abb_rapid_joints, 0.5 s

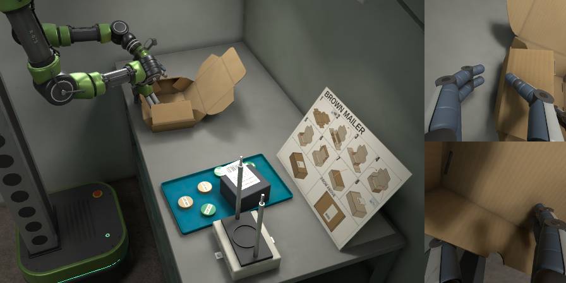R joints -20 1 83 40 -84 77, 427 -18 820, 10 4 -99, 43 -90 1, 126, tips 0 -76 145, 12 74 147, -12 69 149. L joints -1 -9 93 61 -59 57, 532 112 888, 62 -16 -77, -2 -98 19, 35, tips 0 25 145, 12 -27 147, -12 -27 147. Torso joints 751. Base. Camera 175 -1364 1814, 28 70 -66, 93 -37 0
T_ROB_R: MoveAbsJ [-20.1,0.7,82.7,40.2,-83.7,77.4], vmax, fine, tool0;
T_ROB_R: g_MoveTo 126.1;
T_ROB_R: Set_thumb [0.0,-76.4,145.4];
T_ROB_R: Set_index [11.5,74.3,146.9];
T_ROB_R: Set_middle [-11.5,69.3,148.8];
T_ROB_L: MoveAbsJ [-0.7,-9.1,93.3,61.0,-58.8,56.8], vmax, fine, tool0;
T_ROB_L: g_MoveTo 34.8;
T_ROB_L: Set_thumb [0.0,25.3,144.7];
T_ROB_L: Set_index [11.5,-26.7,146.7];
T_ROB_L: Set_middle [-11.5,-26.6,146.7];
Set_torso [751.2];
Set_base [0.0,0.0,0.0];

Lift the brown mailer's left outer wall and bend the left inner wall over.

T_ROB_R: MoveAbsJ [-18.8,0.9,81.2,41.5,-83.8,75.6], vmax, fine, tool0;
T_ROB_R: g_MoveTo 125.5;
T_ROB_R: Set_thumb [0.0,-74.7,145.1];
T_ROB_R: Set_index [11.5,74.2,146.9];
T_ROB_R: Set_middle [-11.5,80.9,143.7];
T_ROB_L: MoveAbsJ [-0.9,-9.1,92.8,60.0,-59.1,57.1], vmax, fine, tool0;
T_ROB_L: g_MoveTo 33.4;
T_ROB_L: Set_thumb [0.0,24.6,145.3];
T_ROB_L: Set_index [11.5,-26.5,146.8];
T_ROB_L: Set_middle [-11.5,-26.4,146.7];
Set_base [0.1,-0.2,0.0];
